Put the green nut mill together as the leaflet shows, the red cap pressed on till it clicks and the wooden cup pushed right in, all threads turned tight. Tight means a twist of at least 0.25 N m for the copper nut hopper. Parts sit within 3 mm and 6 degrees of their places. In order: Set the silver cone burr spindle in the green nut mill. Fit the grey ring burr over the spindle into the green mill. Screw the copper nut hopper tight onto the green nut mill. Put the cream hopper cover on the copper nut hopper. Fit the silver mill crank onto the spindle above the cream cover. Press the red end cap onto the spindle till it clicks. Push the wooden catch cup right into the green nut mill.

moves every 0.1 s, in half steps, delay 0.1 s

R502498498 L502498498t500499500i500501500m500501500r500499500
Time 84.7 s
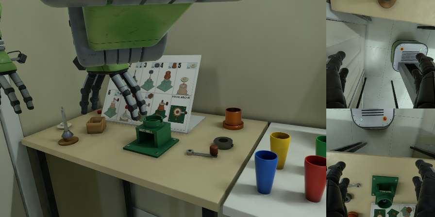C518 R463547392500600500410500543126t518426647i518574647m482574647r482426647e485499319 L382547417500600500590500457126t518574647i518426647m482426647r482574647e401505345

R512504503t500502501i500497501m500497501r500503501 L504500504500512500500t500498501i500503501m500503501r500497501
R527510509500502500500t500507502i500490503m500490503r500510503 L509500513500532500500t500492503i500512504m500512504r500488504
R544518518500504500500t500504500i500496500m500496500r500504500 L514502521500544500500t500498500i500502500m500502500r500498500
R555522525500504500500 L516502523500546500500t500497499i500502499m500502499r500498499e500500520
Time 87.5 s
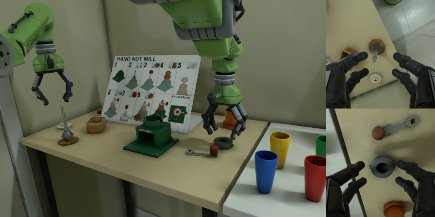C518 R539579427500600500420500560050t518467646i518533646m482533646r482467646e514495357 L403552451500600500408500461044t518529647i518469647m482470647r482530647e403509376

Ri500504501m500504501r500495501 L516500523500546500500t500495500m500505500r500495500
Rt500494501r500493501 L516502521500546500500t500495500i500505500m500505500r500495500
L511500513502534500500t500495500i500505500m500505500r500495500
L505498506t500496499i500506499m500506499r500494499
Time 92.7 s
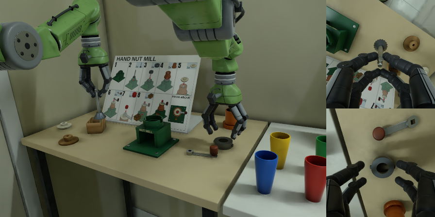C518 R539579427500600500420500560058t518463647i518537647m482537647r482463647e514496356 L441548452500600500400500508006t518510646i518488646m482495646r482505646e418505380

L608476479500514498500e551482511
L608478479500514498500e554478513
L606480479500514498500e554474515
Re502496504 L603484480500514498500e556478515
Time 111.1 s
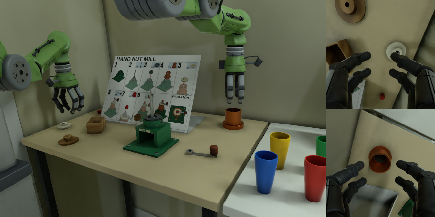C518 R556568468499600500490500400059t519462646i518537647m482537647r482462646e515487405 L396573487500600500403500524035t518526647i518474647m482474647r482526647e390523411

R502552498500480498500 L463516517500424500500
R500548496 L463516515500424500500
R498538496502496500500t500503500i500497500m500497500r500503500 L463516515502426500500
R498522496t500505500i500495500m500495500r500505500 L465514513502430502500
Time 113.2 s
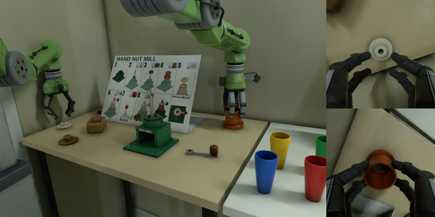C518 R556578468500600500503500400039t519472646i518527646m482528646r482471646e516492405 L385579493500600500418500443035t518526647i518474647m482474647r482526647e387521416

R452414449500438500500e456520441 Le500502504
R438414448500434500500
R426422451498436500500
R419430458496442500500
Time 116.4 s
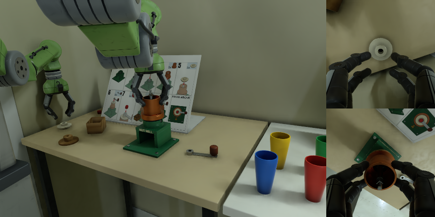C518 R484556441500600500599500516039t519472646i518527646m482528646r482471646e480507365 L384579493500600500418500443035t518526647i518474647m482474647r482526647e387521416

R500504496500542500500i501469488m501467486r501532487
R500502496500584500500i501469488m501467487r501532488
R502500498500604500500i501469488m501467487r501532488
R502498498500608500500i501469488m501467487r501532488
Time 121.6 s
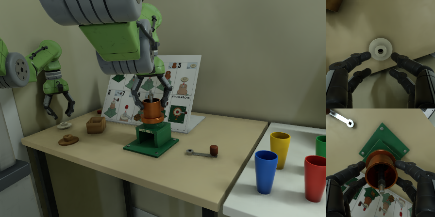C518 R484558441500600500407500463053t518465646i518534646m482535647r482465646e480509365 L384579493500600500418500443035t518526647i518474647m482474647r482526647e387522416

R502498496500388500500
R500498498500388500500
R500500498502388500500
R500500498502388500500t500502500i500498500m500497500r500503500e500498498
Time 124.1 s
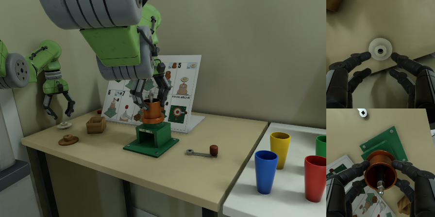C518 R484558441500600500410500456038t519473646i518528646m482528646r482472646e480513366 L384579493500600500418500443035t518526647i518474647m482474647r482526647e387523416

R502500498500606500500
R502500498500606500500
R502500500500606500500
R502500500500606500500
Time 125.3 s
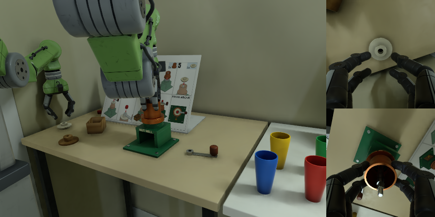C518 R483559441500600500511500599038t519473646i518527646m482528646r482471646e480522368 L384579493500600500418500443035t518526647i518474647m482474647r482526647e387522416

R504500498500534500500i501469488m501468488r501532488
R504500498500536500500i502469488m502468488r502532487
R504500498500536500500i502470488m502468488r502532487
R504500498500536500500i502470488m502468488r502532488
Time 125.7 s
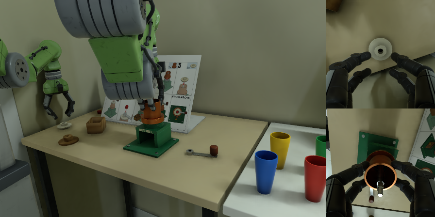C518 R483559441500600500536500593039t519473646i518527646m482528646r482471646e480523369 L384579493500600500418500443035t518526647i518474647m482474647r482526647e387522416

R504500498502536500500i502470488m502468488r502532488
R504500498502536500500i502470488m502468488r502532487
R504500498500536500500i502470488m502468488r502532487
R504500498500534500500i502470488m502468488r502532488
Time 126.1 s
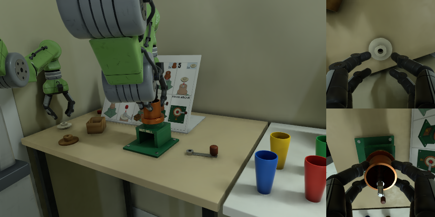C518 R483559441500600500559500581039t519473646i518527646m482528646r482471646e480524369 L384579493500600500418500443035t518526647i518474647m482474647r482526647e387522416

R502500498500500500500i502470488m502468488r502532487
Rt500522492i502470489m502468488r502532488
Ri502470489m502468488r502532488
Ri502470488m502468488r502532487
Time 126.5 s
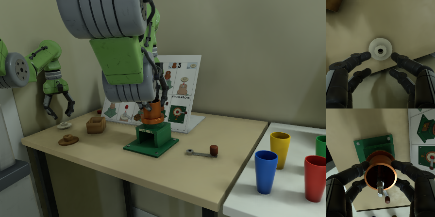C518 R483559441499600500564500577038t519473646i518527646m482528646r482471646e480524369 L384579493500600500418500443035t518526647i518474647m482474647r482526647e387522416

Ri502470488m502468488r502532487
Ri502470488m502468488r502532487
R502498498500508500500i502470488m502468488r502532487
R500498498500522500500i502470488m502468488r502532487
R500498498500522498500i502470489m502468488r502532488
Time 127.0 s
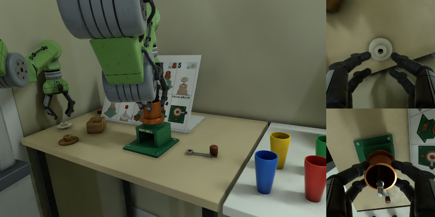C518 R483559441499600500567500575038t519473646i518527646m482528646r482471646e480524369 L384579493500600500418500443035t518526647i518474647m482474647r482526647e387522416

Ri502470488m502468487r502532487
R502498498502508500500i502470488m502467487r502532487
Ri502470488m502467487r502532487
R502498498500506500500i502470488m502467487r502532487
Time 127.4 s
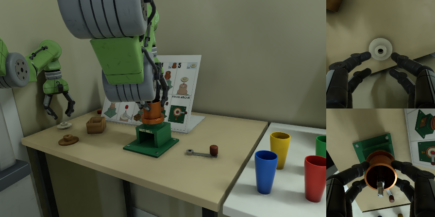C518 R483559441500600500571500570038t518473646i518527646m482529646r482471646e480524369 L384579493500600500418500443035t518526647i518474647m482474647r482526647e387522416

Ri502470488m502467487r502532487
Ri502470488m502467487r502532487
Rt500521493i502472490m502469489r502531489
R502498496500502500500t500510497i501486496m501484496r501515496 L502508498
R502498496500498500500t500499500i500499500m500499500r500500501 L502524500
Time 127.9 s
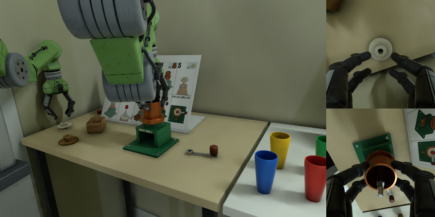C518 R483559441500600500571500571038t518473646i518527646m482529646r482471646e480524369 L384579493500600500418500443035t518526647i518474647m482474647r482526647e387522416

R502498498502498500500i500501500m500501500r500499500 L502532500
Rt500499500i500501500m500501500r500499500 L500532498t500499500i500502500m500502500r500499500
R502500496500502500500t500499500i500502500m500502500r500499500 L500524496t500495500i500506500m500506500r500494500
Rt500498500i500503500m500503500r500498500 L500512498
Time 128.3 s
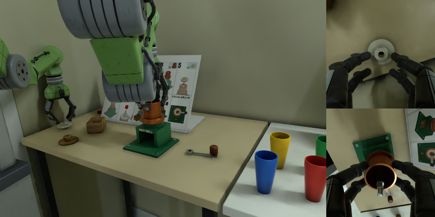C518 R483559441500600500569499572043t518470646i518529646m482531647r482468647e480524369 L385585493500600500418500443035t518526647i518475647m482474647r482526647e387524416

R500484498500500500500t500494500i500506500m500505500r500495500 Lt500495500i500506500m500506500r500494500
R500458498500496500500t500494500i500507500m500504500 Lt500495500i500506500m500506500r500494500
R500434498500492500500t500496500i500504500r500497500 Lt500500499i500506500m500506500r500494500
R500420496500490500500t500499500i500501500m500501500r500500499 Li500501500m500506500r500494500
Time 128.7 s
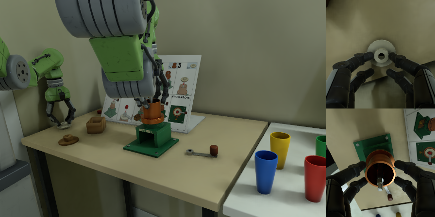C518 R483553441500600500568500573055t518464646i518536646m482535647r482464647e480516369 L385587494500600500418500443024t518521647i518481647m482482647r482518647e387524416

R507428491500488500500t500501500r500501500 Li500501499m500506500r500494500
R517448487500488500500t500500501m500499500 Lm500506499r500494499
R536476475500488500500t500501500i500498500m500498500r500502500 Lt500501500m500506499r500494499
R555500460500488500500t500505499i500492499m500492499r500508499e507486463 Lm500506500r500494500e500502500
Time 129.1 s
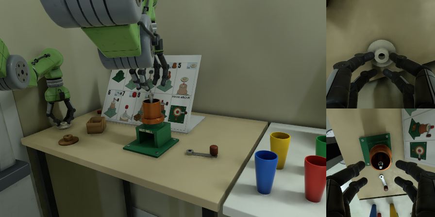C518 R485541440500600500562500578055t518464647i518536646m482536647r482465647e480507368 L384587493501600500418500443025t518522646i518481647m482488647r482511647e387524416

R567528453500486500500t500503500i500498501m500498500r500503500e507502453 Lm500505500
R567550453500484500500t500502500i500498500m500497500r500503500e503516456 Lm500502500r500498500
R563566453500484500500t500506499i500493499m500492499r500508499e501528462 Lt500495499i500508498m500506497r500494497e500502500
R561572455500484500500t500501500i500499500m500499500r500500501e497532464 Lt500490497i500515495m500513493r500487493e500496500
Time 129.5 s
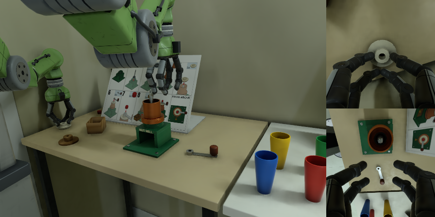C518 R497546431500600500554500584049t518467646i518532646m482532646r482469646e481507359 L384587493500600500418500443026t518523646i518481647m482493647r482507647e387525416

R561574457500484498500t500504499i500494499m500495499r500505499 Lt500487496i500518493m500517491r500483491
R561576455500484498500t500501501i500499501m500499501r500501501 Lr500484491
R559574456500484498500t500504501i500496501m500497501r500503500 Lt500487496i500518493r500484492
R557570458500484498500t500503501m500498501
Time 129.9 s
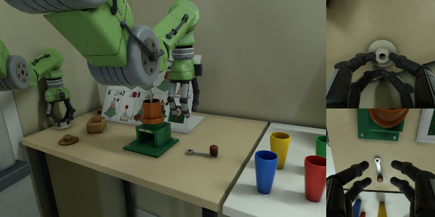C518 R510562422499600500543500590039t518472646i518527646m482526646r482474646e481513353 L384587493500600500418500443022t518522646i518484646m482494646r482505646e387524416

R548558464500486498500t500502500i500498500m500497500r500503500 Lt500488496r500484492
R534542475500490498500t500506499i500491498m500491498r500510498
R519524485t500501500i500499500m500499500r500501500
Rt500501500
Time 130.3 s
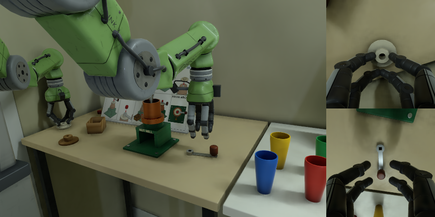C518 R520574415500600500534500594032t518475646i518523646m482523646r482478646e480517350 L385587493500600500418500443021t518521646i518484646m482494646r482505646e387524416

R502500496
hold
Rm500501500
hold
R500500500
hold
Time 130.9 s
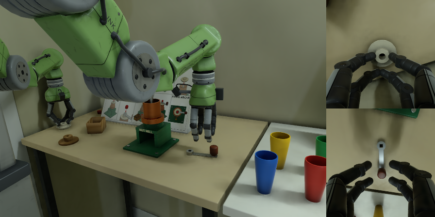C518 R521575414500600500534500594031t518476646i518524647m482524647r482477646e480518350 L384587493500600500418500443021t518521646i518484646m482494646r482505646e387524416

hold
R502500498 L502496498
L513480491
L527464484
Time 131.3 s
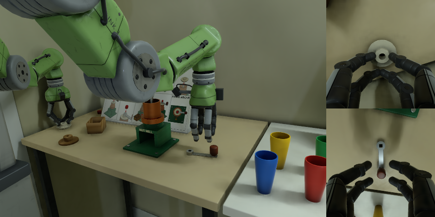C518 R522576415500600500534500594031t518476646i518524647m482524647r482477646e480518350 L385585493500600500418500443021t518521646i518484646m482494646r482505646e388524416

L552456472
L573454461
L585454456
L587454456
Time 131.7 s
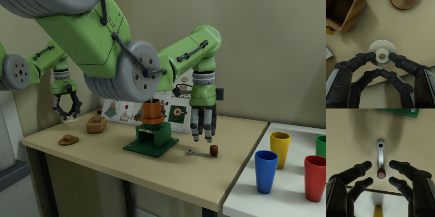C518 R522576414500600500534500594031t518476646i518524647m482524647r482477646e480518350 L397577487500600501418500443021t518521646i518484646m482494646r482505646e390523411

L587454456
L585454454
L585454454
L587454456
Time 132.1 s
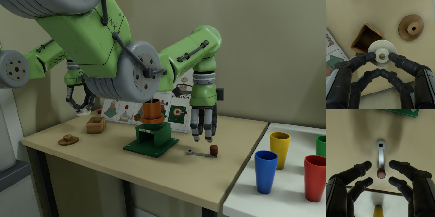C518 R522576414500600500534500594031t518476646i518524647m482524647r482477646e480518350 L415568478500600501418500443021t518521646i518484646m482494646r482505646e393520405

L587454456e518478497
L587452456e518482501
Re500500500 L587454454e520474501
R498500498502498500500 L587454456
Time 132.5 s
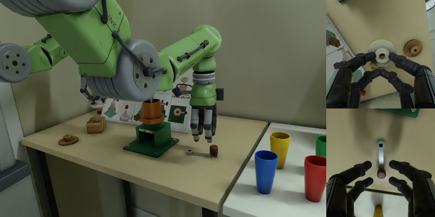C518 R522576414500600500534500594031t518476646i518524647m482524647r482477646e480518350 L433558469500600501418500443021t518521646i518484646m482494646r482505646e396516403

L587454454
L587452454
R500498498 L585452454
L585454456
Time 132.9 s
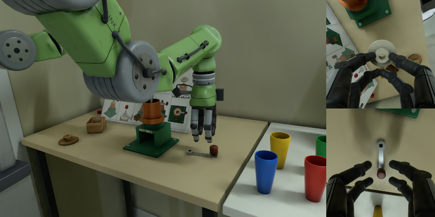C518 R522576414500600500533499594031t518476646i518524647m482524647r482477646e480518350 L452548459500600501418500443021t518521646i518484646m482494646r482505646e402509404

L587456456
L587460456
L585468456
L577476458
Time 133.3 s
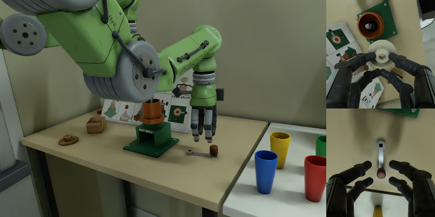C518 R522576414500600500533499594031t518476646i518524647m482524647r482477646e480518350 L470540450499600500418500443021t518521646i518484646m482494646r482505646e410501406

L558492468
L535504479
L513506489
hold
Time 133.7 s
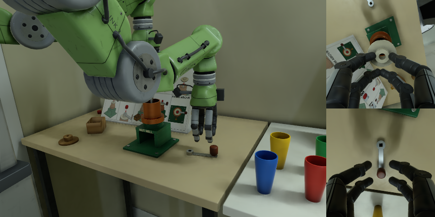C518 R522576414500600501533499594031t518476646i518524647m482524647r482477646e480518350 L481539444499600500418500443021t518521646i518484646m482494646r482505646e418497406

hold
L498500500
hold
hold
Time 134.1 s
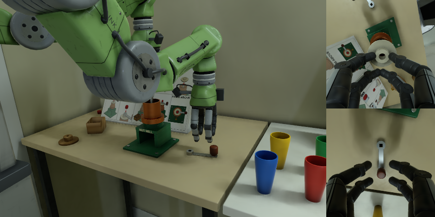C518 R522576414500600501533499594031t518476646i518524647m482524647r482477646e480518350 L481539444500600500418500443021t518521646i518484646m482494646r482505646e418497406

hold
R498498500
L496498498
L496498500
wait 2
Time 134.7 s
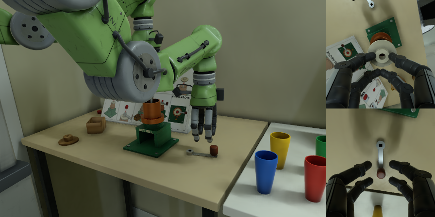C518 R522576414500600501533499594031t518476646i518524647m482524647r482477646e480518350 L481539445500600500418500443021t518521646i518484646m482494646r482505646e418497406

hold
L498502498
L498506500
L498514500
L498520500
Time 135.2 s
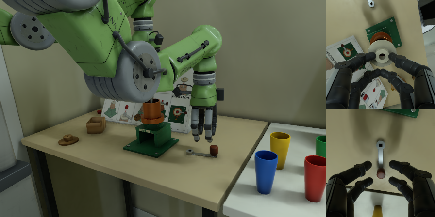C518 R522576414500600501533499594031t518476646i518524647m482524647r482477646e480518350 L481540445500600500418500443021t518521646i518484646m482494646r482505646e418498406

L498524498
L498524498
L498524498
L498522498
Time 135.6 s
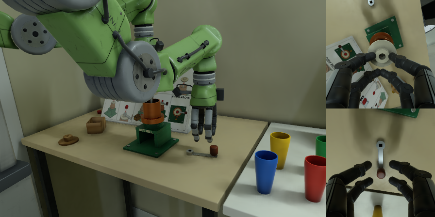C518 R522576414500600501533499594031t518476646i518524647m482524647r482477646e480518350 L481545445500600500418500443021t518521646i518484646m482494646r482505646e417501406

L498520498
L498518498
L498518498
L498514498
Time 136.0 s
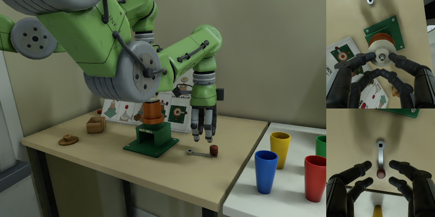C518 R522576414500600501533499594031t518476646i518524647m482524647r482477646e480518350 L481549445500600500418500443021t518521646i518484646m482494646r482505646e417503406

L498508498
hold
hold
hold
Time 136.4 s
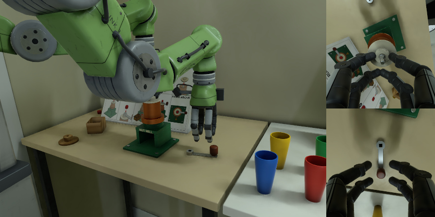C518 R522576415500600500533499594031t518476646i518524647m482524647r482477646e480518350 L481551445500600500418500443021t518521646i518484646m482494646r482505646e417504406

R486506503 L498500498t500494498i500509497m500509496r500492496
R475514508 Lt500501500i500501500m500501500r500499500
R471516510 Li500499500m500499500r500501500
R473512510 L498498498t500501500i500499500m500498500r500501500
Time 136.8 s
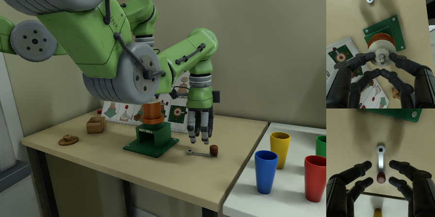C518 R519578416500600500533500594031t518476646i518524647m482524647r482477646e479519349 L481551445500600500418500443024t518523646i518483647m482494646r482506646e416504405

R484508505 Lt500502500i500498500m500498500r500502500
R494502502 L498494500t500503500i500498500m500498500r500502500
L498472500t500508500i500491500m500488500r500513500
L498448500t500506500i500493500m500483500r500518500
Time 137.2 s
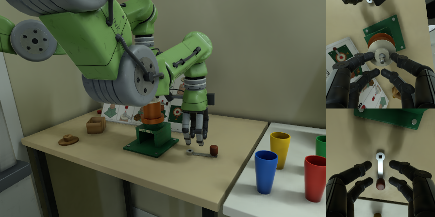C518 R516579417500600500533500594031t518476646i518524647m482524647r482477646e479519349 L481551445500600500418500443029t518525646i518480647m482491646r482509646e417504406

L490444503t500502500m500485500
L481454513t500498500
L460476531t500497500m500496500
L441492548502502502500
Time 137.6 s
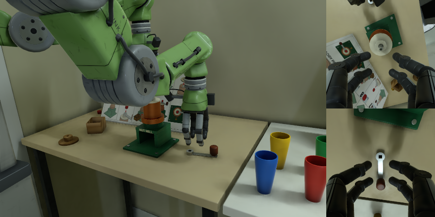C518 R516579417500600501533499594031t518476646i518524647m482524647r482477646e479519349 L479540447501600500418501443039t518529646i518474647m482475646r482525646e416499406

L424502562i500503499m500503500r500497500
L415502568502502502500t500496499i500509498m500508498r500492498
L411504571t500499500i500502500m500501500r500499500
L413504573504500502500t500499501i500498501m500497501r500503501
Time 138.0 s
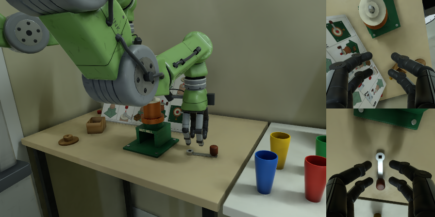C518 R516579417500600501533499594031t518476646i518524647m482524647r482477646e479519349 L463540461500600501417501444031t518526646i518479646m482479646r482521645e410499408

L413506573504502504500i500495501
L415504574
L419504578504502504500m500499500e486500531
L422506580i500501500r500499500
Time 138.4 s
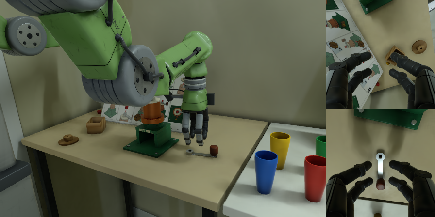C518 R516579417500600501533499594031t518476646i518524647m482524647r482477646e479519349 L443542479498600503416500445035t518526647i518474647m482474647r482526647e405501414

L424508584504502504500i500501500r500499500
L428506585t500499500m500501500
L432506587506502502500
L434506589506502504500
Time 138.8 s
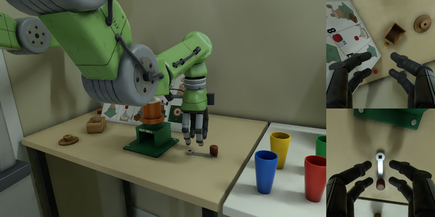C518 R516579417500600501533499594031t518476646i518524647m482524647r482477646e479519349 L429544495497600504416500446034t518525647i518475647m482475647r482525647e403501422

L434506591506502504500
L436508591506502504500
L442510584508502501500
L451512574508502501500t500499500i500501500m500501500r500499500e488500551
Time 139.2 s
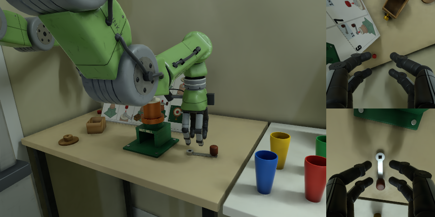C518 R516579417500600501533499594031t518476646i518524647m482524647r482477646e479519349 L414546516496600507415500448033t518525647i518475647m482475647r482525647e400499438

Re502496504 L468530554506502504500e493510539
L485552539
L498576532506502502500
L506596530506502502500
